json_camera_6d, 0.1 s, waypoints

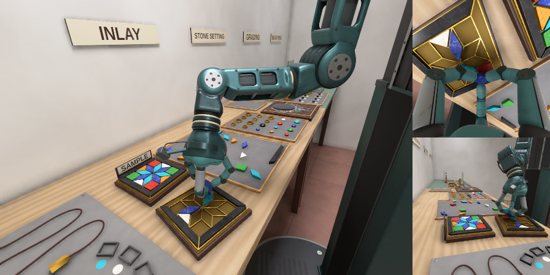R 1 124 483, 3 88 48, 24 -47 85, 20, tips 0 -18 136, 15 9 136, -17 10 137. Base. Camera 352, -5 -91 -41
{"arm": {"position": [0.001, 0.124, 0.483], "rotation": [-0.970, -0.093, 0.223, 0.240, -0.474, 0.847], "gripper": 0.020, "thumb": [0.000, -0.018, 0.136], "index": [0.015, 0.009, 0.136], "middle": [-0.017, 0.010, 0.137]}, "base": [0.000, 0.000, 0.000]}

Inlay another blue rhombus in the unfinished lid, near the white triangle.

{"arm": {"position": [-0.003, 0.156, 0.418], "rotation": [-0.984, -0.063, 0.166, 0.176, -0.482, 0.858], "gripper": 0.006, "thumb": [0.000, -0.015, 0.134], "index": [0.007, 0.008, 0.132], "middle": [-0.006, 0.004, 0.130]}, "base": [0.000, 0.000, 0.000]}
